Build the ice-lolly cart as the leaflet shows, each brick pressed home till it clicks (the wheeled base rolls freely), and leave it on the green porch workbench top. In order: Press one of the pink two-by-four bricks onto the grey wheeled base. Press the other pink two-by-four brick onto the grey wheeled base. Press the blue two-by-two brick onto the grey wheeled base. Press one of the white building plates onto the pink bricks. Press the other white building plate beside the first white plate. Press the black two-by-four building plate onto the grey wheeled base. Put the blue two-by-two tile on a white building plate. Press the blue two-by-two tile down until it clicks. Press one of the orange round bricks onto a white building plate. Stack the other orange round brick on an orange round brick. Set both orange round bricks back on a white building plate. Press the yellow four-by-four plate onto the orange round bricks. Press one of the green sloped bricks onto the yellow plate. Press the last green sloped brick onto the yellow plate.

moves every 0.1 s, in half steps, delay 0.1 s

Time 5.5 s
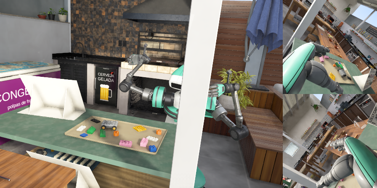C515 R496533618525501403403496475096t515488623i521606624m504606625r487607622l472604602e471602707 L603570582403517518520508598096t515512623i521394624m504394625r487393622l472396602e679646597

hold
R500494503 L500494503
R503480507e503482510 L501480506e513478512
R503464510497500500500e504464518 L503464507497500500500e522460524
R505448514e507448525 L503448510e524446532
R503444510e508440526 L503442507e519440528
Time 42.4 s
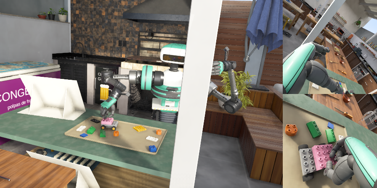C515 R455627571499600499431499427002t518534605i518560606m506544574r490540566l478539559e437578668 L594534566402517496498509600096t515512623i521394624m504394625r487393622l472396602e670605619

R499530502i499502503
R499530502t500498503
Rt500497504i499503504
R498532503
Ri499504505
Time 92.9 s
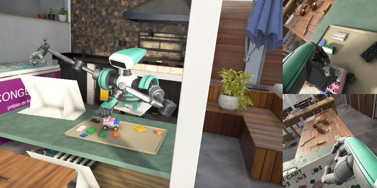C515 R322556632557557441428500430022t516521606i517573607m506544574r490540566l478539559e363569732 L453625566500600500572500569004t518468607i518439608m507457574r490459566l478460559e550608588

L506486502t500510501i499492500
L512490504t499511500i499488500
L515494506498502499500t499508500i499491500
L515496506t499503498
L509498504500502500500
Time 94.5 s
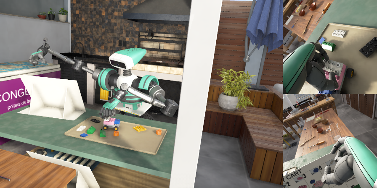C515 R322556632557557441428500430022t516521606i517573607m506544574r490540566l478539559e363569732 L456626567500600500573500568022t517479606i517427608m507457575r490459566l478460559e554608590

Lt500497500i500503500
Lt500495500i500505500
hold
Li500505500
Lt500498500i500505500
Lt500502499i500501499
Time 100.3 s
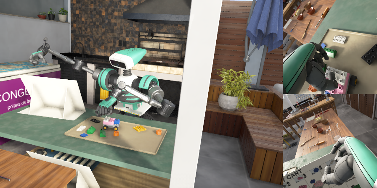C515 R322556632557557441428500430022t516521606i517573607m506544574r490540566l478539559e363569732 L447623563500600500576499565022t517479606i517427607m506457573r490460564l478460557e541609585

L416514469501506498500r500500502
L423514469l501500501
L433512474500504500500r500500501
L440512477499504502500
L450512481499504502500l500501501
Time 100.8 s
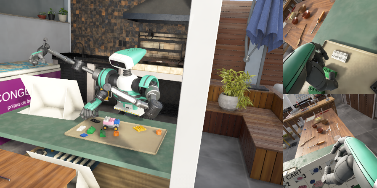C515 R322556632557557441428500430022t516521606i517573607m506544574r490540566l478539559e363569732 L428626555502600502579497561022t517479606i517427607m506457574r490460566l479460559e522609584

L460510484
L475506490
hold
hold
L502500501500500500500
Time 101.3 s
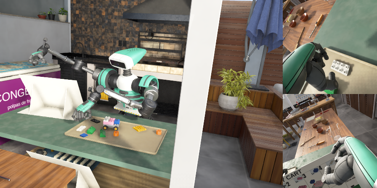C515 R322556632557557441428500430022t516521606i517573607m506544574r490540566l478539559e363569732 L420628553502600502580498560022t517479606i517427607m506457574r490460566l478461560e517609584

hold
L499510502499504502500
L495528504498510503500e510510503
L492542504498512503500e512516504
L495548504
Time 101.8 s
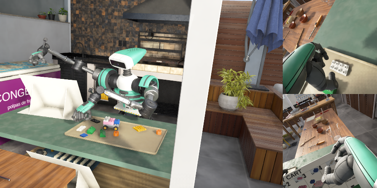C515 R322556632557557441428500430022t516521606i517573607m506544574r490540566l478539559e363569732 L420631553501600501583499556022t517479606i517427607m506457574r490460566l478461560e518610584

L499544502
L500534500
L500522500
hold
hold
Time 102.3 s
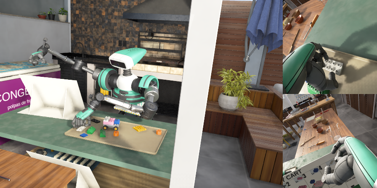C515 R322556632557557441428500430022t516521606i517573607m506544574r490540566l478539559e363569732 L419640553500600500584500555022t517479606i517427607m506457574r490460566l478461560e519614585

hold
Lt500495500i500505500
hold
hold
Li500505500
Lt500499500
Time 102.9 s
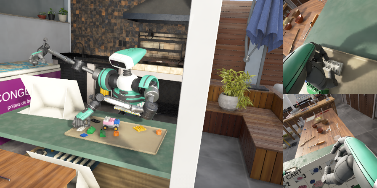C515 R322556632557557441428500430022t516521606i517573607m506544574r490540566l478539559e363569732 L419640553500600500584500555015t517475606i517432608m506457574r490460566l478461560e519614585

Lt500503500i500501500
Lt500500499i500502499m500500499r500500499l500500499
Lt501497499i501504498m500500497r500500497l501500497
Lt501493498i501507497
Lm500500497r500500497l501499497
Lt500494498m500500497r500500497l501499497
Lm500500497
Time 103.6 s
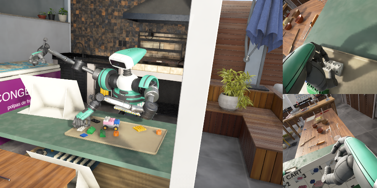C515 R322556632557557441428500430022t516521606i517573607m506544574r490540566l478539559e363569732 L419640553500600500584500555015t517475606i517433608m506457570r490460563l479461556e519614585

Lm500500497r500500497l500500498
Lm500500497r500500497l500500498
hold
Lm500500497r500499497l500499498
hold
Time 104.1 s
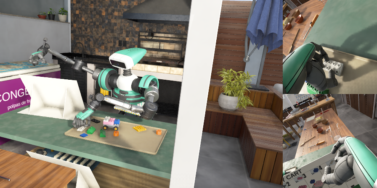C515 R322556632557557441428500430022t516521606i517573607m506544574r490540566l478539559e363569732 L419640553500600500584499555015t517475607i517433608m506456565r490459558l479460552e519614585

hold
L500490500m500499498r500499499l500499499
L500476500
L500456500
L503442502r499499499
L514430505
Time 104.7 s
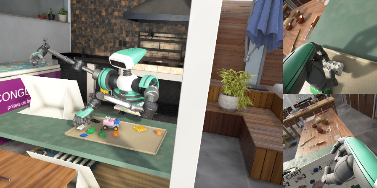C515 R322556632557557441428500430022t516521606i517573607m506544574r490540566l478539559e363569732 L419634553500600500584500555015t517475607i517433608m506455563r490458557l478459551e518611584

L532428511500498500500
L566444518500494500500
L595468526500490500500e584492499
L607490530500490500500
L604498530501490498500
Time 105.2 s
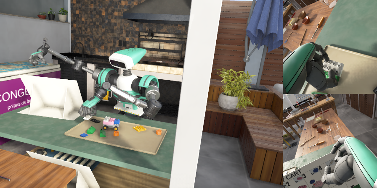C515 R322556632557557441428500430022t516521606i517573607m506544574r490540566l478539559e363569732 L433621557499600500581501559015t517475607i517433608m506455563r490458556l478458551e533608584

L593502528501490498500
L586500525501490498500
L575502522501492498500
L568502519501494498500
L556506515501496498500
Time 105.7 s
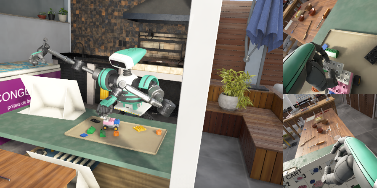C515 R322556632557557441428500430022t516521606i517573607m506544574r490540566l478539559e363569732 L455621564500600499576501565015t517475607i517433608m506455563r490458556l478458551e553607589

L545510513501496498500
L530516509
L518518506
L508514503
hold
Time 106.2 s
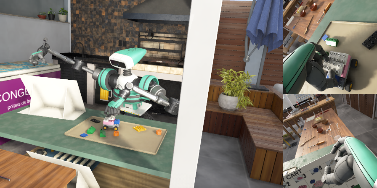C515 R322556632557557441428500430022t516521606i517573607m506544574r490540566l478539559e363569732 L464624566500600499575500567015t517475607i517433608m506455563r490458556l478458551e561606593

L500500500
hold
hold
L501500498500498500500
L501500496500496500500
hold
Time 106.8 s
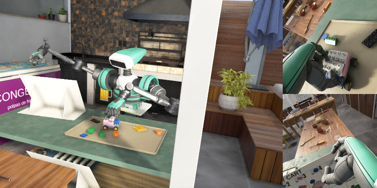C515 R322556632557557441428500430022t516521606i517573607m506544574r490540566l478539559e363569732 L464625566500600500574500568015t517475607i517433608m506455563r490458556l478458551e561606593

L498502499500498500500
L498506499
L500508500
L500508500
L502508501
